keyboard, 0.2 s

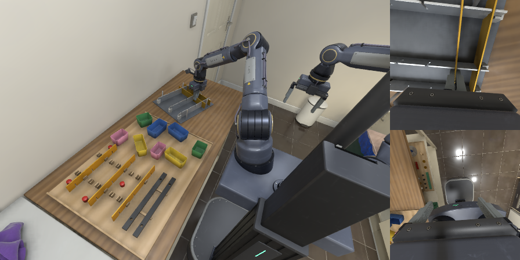R 525 411 644, 0 100 0, 90 0 -43, 110. L 102 655 952, 0 100 0, 68 0 73, 2. Base. Camera 695, 10 70 71, 99 -15 0

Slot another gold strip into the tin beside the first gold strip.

L> z14
